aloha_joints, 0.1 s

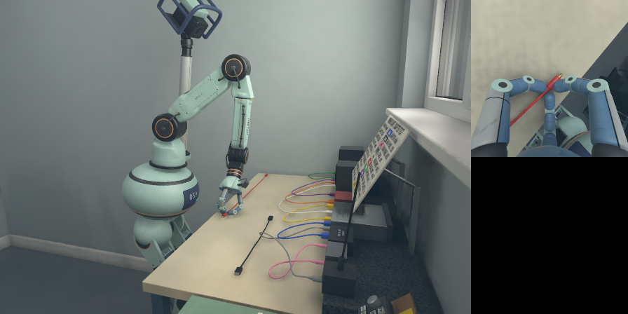R joints -6 39 140 91 -35 72, 261 -109 7, -5 -57 -82, -90 -34 28, 13, tips 0 -14 132, 13 8 133, -12 8 132. Torso joints 286. Base. Camera 692 -1206 487, -32 92 -21, 95 32 -3
[-0.106, 0.689, 2.441, 1.593, -0.606, 1.251, 0.09, 0.000, -0.014, 0.132, 0.013, 0.008, 0.133, -0.012, 0.008, 0.132, 0.286, 0.000, 0.000, 0.000]

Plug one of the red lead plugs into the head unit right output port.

[-0.106, 0.695, 2.439, 1.584, -0.605, 1.262, 0.03, 0.000, -0.009, 0.132, 0.009, 0.005, 0.133, -0.008, 0.005, 0.132, 0.286, 0.000, 0.000, 0.000]
